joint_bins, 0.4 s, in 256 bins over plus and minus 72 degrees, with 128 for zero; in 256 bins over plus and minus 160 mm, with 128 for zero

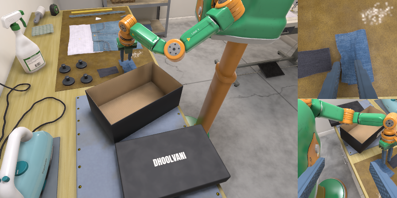R joints 93 55 -28 123 -44 91 9, 224 -65 388, 3 73 -68, 99 -12 -8, 80. L joints 47 22 -38 80 57 -89 145, 446 78 65, 14 -37 -92, -93 -37 0, 25. Torso joints 861. Camera 311 821 583, 1 -68 -73, -100 -5 3

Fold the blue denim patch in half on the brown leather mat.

128 128 128 128 128 128 128 255 127 120 126 105 124 143 115 79 128
